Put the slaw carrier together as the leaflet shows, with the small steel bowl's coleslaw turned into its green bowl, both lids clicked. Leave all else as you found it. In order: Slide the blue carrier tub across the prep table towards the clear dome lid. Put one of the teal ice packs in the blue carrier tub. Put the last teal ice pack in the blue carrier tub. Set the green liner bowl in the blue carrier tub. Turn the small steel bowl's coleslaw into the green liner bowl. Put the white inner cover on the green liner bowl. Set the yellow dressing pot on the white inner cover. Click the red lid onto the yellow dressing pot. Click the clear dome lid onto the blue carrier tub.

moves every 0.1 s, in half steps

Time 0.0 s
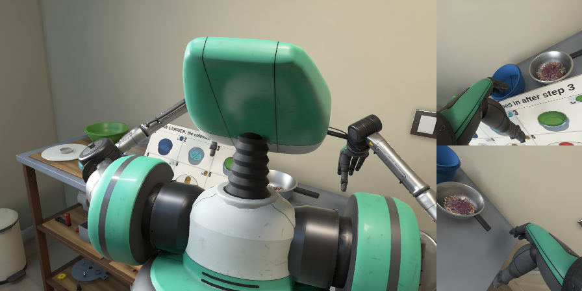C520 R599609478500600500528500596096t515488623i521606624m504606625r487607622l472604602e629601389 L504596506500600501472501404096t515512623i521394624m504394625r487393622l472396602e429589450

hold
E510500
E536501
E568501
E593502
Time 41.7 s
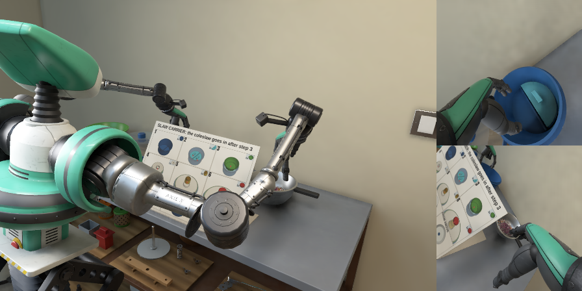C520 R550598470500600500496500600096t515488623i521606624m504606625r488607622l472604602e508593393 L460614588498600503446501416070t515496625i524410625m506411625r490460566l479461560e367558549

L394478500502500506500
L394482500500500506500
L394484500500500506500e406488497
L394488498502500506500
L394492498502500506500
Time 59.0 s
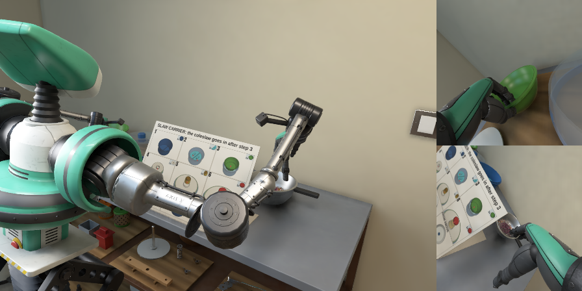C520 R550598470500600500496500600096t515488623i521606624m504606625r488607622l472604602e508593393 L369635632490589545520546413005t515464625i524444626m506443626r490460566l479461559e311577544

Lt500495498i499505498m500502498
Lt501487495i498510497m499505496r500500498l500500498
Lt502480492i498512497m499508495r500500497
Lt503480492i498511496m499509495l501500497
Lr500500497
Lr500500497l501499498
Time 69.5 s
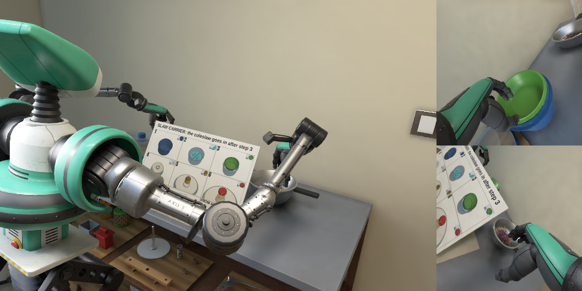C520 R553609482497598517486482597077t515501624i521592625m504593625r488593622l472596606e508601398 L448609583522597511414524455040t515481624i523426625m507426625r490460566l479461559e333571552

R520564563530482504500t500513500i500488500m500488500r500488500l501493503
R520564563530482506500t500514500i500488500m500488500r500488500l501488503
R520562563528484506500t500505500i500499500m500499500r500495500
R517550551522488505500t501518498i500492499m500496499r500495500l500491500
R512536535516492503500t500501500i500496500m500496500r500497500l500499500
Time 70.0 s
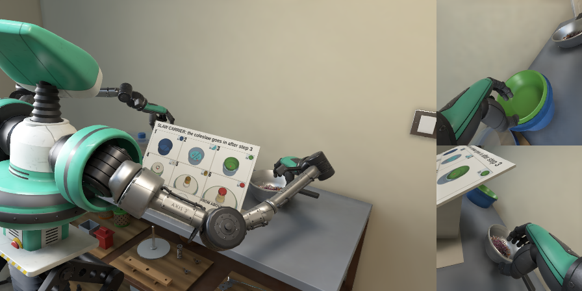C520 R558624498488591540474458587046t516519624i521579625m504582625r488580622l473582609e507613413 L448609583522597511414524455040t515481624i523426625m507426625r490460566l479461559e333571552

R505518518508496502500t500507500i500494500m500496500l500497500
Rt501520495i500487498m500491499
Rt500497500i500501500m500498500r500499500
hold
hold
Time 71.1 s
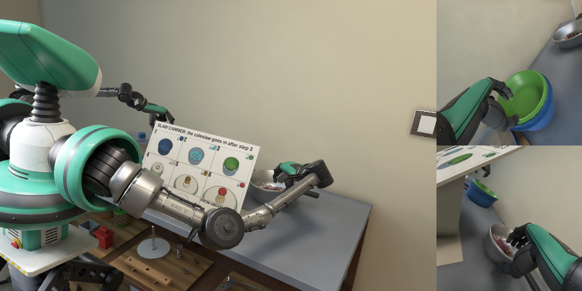C520 R558630500487590541473456586042t515518624i521576625m504576625r488576622l473578609e506615416 L448609583522597511414524455040t515481624i523426625m507426625r490460566l479461559e333571552

R495546510502498498500t500501500i500499500m500500501l500498500
R495544514t501512498i500492499m500495500
R493538518500500500500t499492502i500502501m500500501
R493536518
R495532516t499492501m500501500
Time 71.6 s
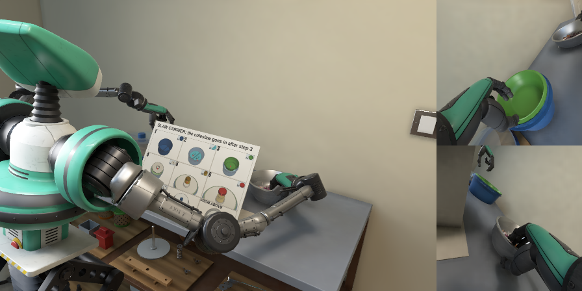C520 R556641504487590542473456586034t515524624i521572626m504573626r488574622l473576609e504619419 L448609583522597511414524455040t515481624i523426625m507426625r490460566l479461559e333571552

R497518510i500501500
hold
hold
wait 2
Rt500502500i500496500m500497500r500497500l500498500
Rt500505500i500494500m500495500r500495500l500496500
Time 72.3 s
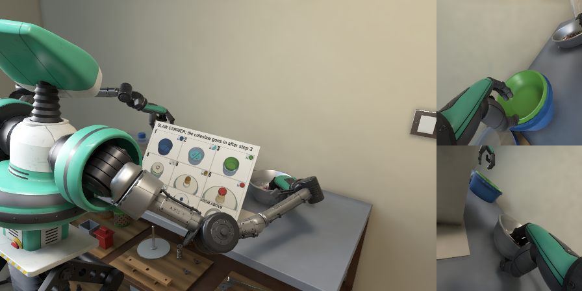C520 R556644505487590542473456586037t515521624i521572626m504573625r488574622l473576609e504620420 L448609583522597511414524455040t515481624i523426625m507426625r490460566l479461559e333571552

Ri500494500m500495500r500495500
Rt500504500i500494500m500495500r500495500l500496500
Rt500503500i500494500m500495500r500495500l500496500
Rt500503500i500494500m500495500r500495500l500495500
Rt500504500i500499500m500495500r500495500l500495500
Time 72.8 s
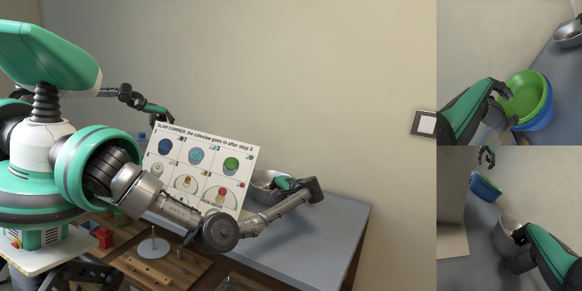C520 R556643505487590542473456586022t515527624i521564626m504564625r488565622l473569609e504620420 L448609583522597511414524455040t515481624i523426625m507426625r490460566l479461559e333571552

Rt500504500m500495500r500495500l500495500
Rt500504500m500495500r500495500l500495500
Rt500504500m500495500r500495500l500495500
Rt500504500m500495500r500495500l500494500
Rt500504500m500494499r500494500l500494500
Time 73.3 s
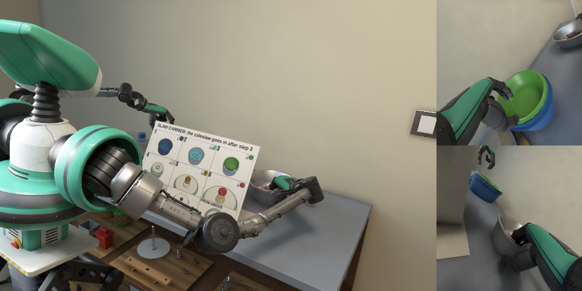C520 R556643505487590542473456586013t515533624i521564626m504557626r488558622l472562610e504620420 L448609583522597511414524455040t515481624i523426625m507426625r490460566l479461559e333571552

Rt500504500m500500499r500494500l500500499
Rt500504500r500495500
Rt500504500r500499499l500503500
Rt500504500
Rt500504500r500500499
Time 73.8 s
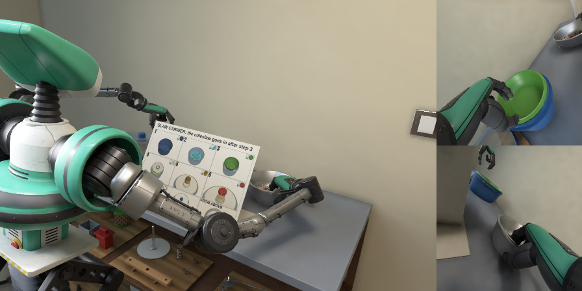C520 R556643505487590542473456586007t515538624i521564626m504557625r487554622l472562609e504620420 L448609583522597511414524455040t515481624i523426625m507426625r490460566l479461559e333571552

Rt500504500
Rt500505498i500495499m500499500r500501500l500499500
Rt501516493i500489496m500496498r500500499
R500498500t502517492i500489496r500499499l500498500
R500490500t501513495i500493498m500497499r500497499
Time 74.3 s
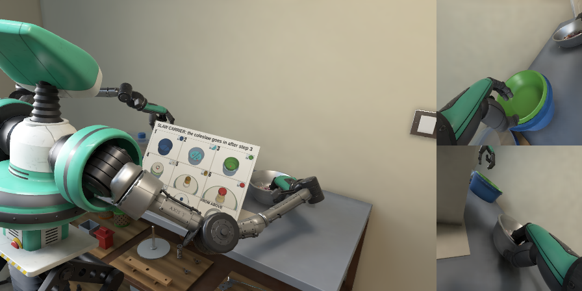C520 R556644505487590542473456586000t516544623i521560624m504556624r487555621l472561609e504620419 L448609583522597511414524455040t515481624i523426625m507426625r490460566l479461559e333571552

R500480500t501514494i499492498m500497499r501497499
R500466500t501517492i499489496m500496498r501496499l500498499
R500456498t501518492
R500452498t502520490i500487495m501495498
R500456498t501524488i500486495r500497499
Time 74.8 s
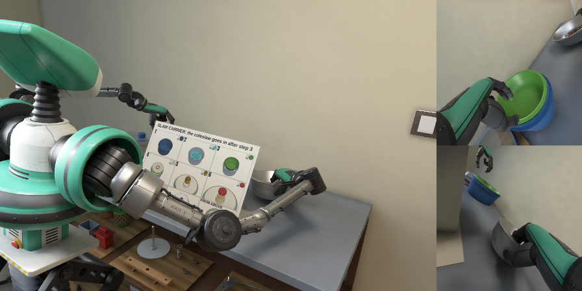C520 R556636505487590541473457586000t517544623i521560624m504555624r488554622l472560609e505618419 L448609583522597511414524455040t515481624i523426625m507426625r490460566l479461559e333571552

R498472500t502527486i500485495m501494498r500496498
R498488500504500500500i499484494m500494497
R500496498t501527486l500499500
hold
hold
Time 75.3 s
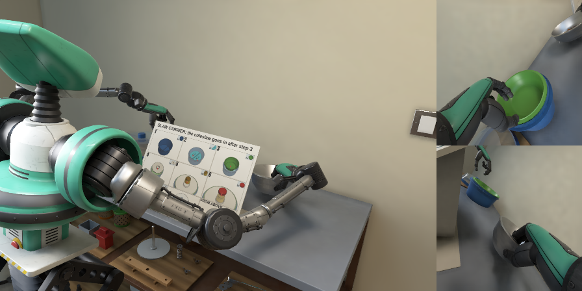C520 R556632505487590542473456586000t517545623i520559625m504554624r487553621l473559609e506617419 L448609583522597511414524455040t515481624i523426625m507426625r490460566l479461559e333571552

hold
hold
hold
hold
hold
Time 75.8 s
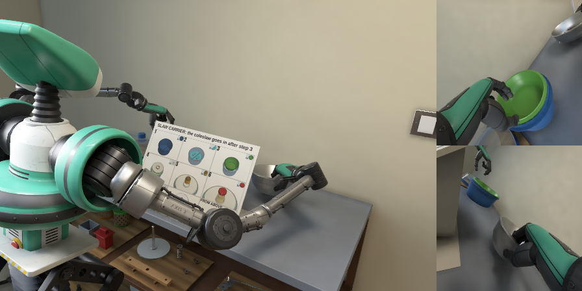C520 R556632505487590542473456586000t517545623i520559625m504554624r487553621l473559609e506617419 L448609583522597511414524455040t515481624i523426625m507426625r490460566l479461559e333571552

Rt500526486l500499500
hold
hold
hold
hold
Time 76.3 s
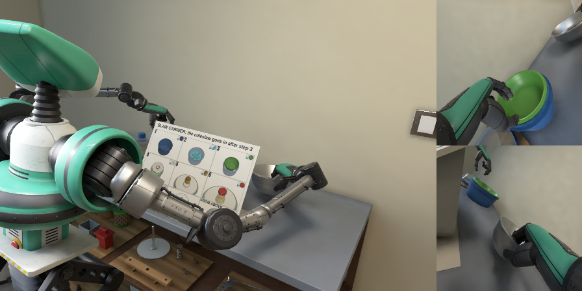C520 R556632505487590542473456586000t517545623i520559625m504554624r487553621l473559609e506617419 L448609583522597511414524455040t515481624i523426625m507426625r490460566l479461559e333571552

hold
Rt499526486l500498500
hold
hold
hold
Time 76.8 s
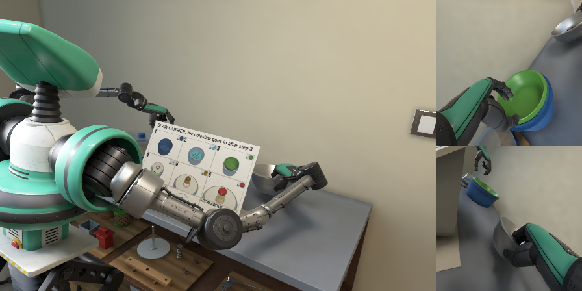C520 R556632505487590542473456586000t517545623i520559625m504554624r487553621l473558609e506617419 L448609583522597511414524455040t515481624i523426625m507426625r490460566l479461559e333571552

hold
hold
Rt498525486l500498499
hold
hold
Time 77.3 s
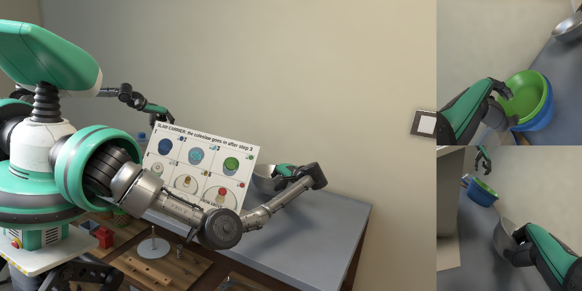C520 R556632505487590542473456586000t517545623i520559625m504554624r487553621l473558609e506617419 L448609583522597511414524455040t515481624i523426625m507426625r490460566l479461559e333571552

hold
hold
hold
hold
hold
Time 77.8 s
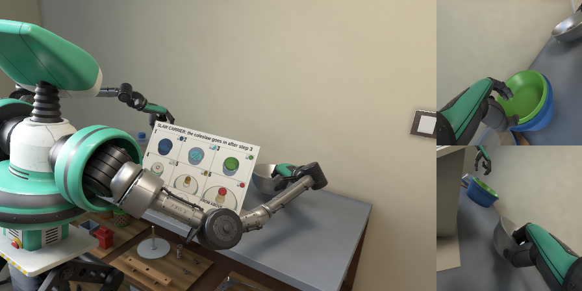C520 R556632505487590542473456586000t517545623i520559625m504554624r487553621l473558609e506617419 L448609583522597511414524455040t515481624i523426625m507426625r490460566l479461559e333571552

hold
hold
Rt497525487l501499500
hold
hold
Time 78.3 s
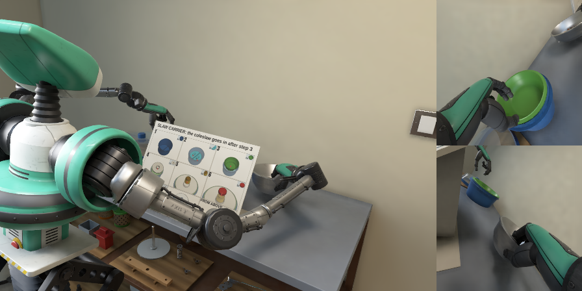C520 R556632505487590542473456586000t516545623i520559625m504554624r487553621l473558609e506617419 L448609583522597511414524455040t515481624i523426625m507426625r490460566l479461559e333571552

hold
hold
hold
hold
hold
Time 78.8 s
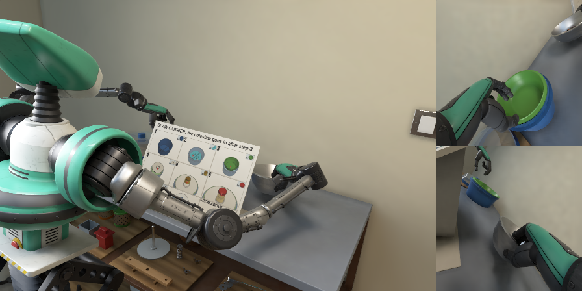C520 R556632505487590542473456586000t516544623i520559625m504554624r487553621l473558609e506617419 L448609583522597511414524455040t515481624i523426625m507426625r490460566l479461559e333571552

hold
hold
hold
hold
hold
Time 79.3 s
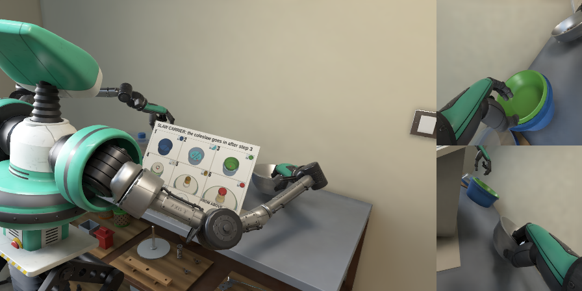C520 R556632505487590542473456586000t516544623i520559625m504554624r487553621l473558609e506617419 L448609583522597511414524455040t515481624i523426625m507426625r490460566l479461559e333571552

hold
hold
Rt496525487r501497499l499499500
hold
hold
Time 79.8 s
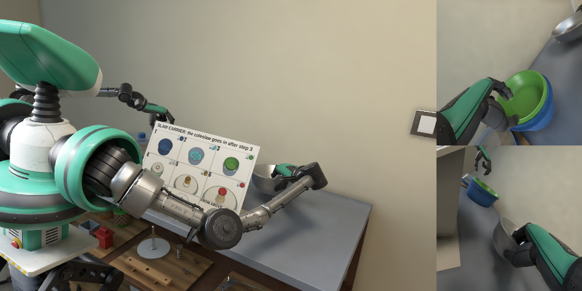C520 R556632505487590542473456586000t516544623i520559625m504554624r488553621l473558609e506617419 L448609583522597511414524455040t515481624i523426625m507426625r490460566l479461559e333571552

Rl500498499
hold
hold
hold
hold
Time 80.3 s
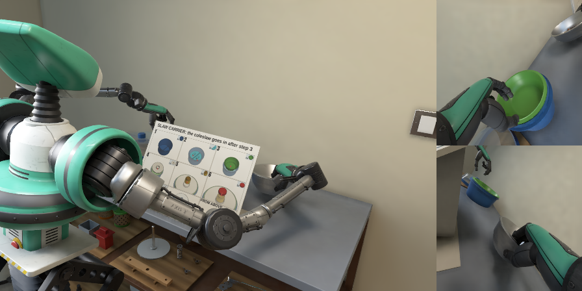C520 R556632505487590542473456586000t516544623i520559625m504554624r488553621l473557609e506617419 L448609583522597511414524455040t515481624i523426625m507426625r490460566l479461559e333571552

hold
hold
hold
hold
hold
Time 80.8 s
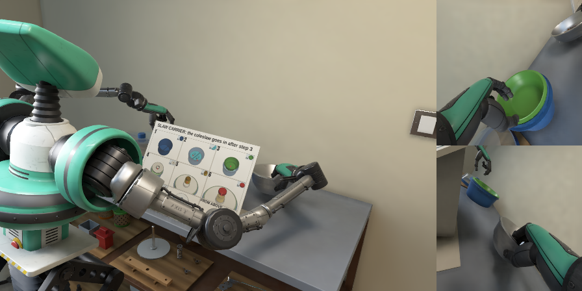C520 R556632505487590542473456586000t516544623i520559625m504554624r488553621l473557609e506617419 L448609583522597511414524455040t515481624i523426625m507426625r490460566l479461559e333571552

hold
hold
hold
hold
hold
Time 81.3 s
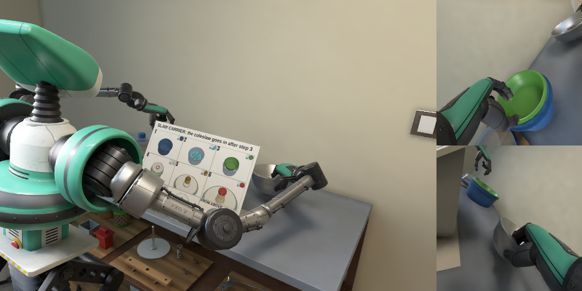C520 R556632505487590542473456586000t516544623i520559625m504554624r488553621l473557609e506617419 L448609583522597511414524455040t515481624i523426625m507426625r490460566l479461559e333571552

hold
hold
Rt495525487m500495498r500498499
hold
hold
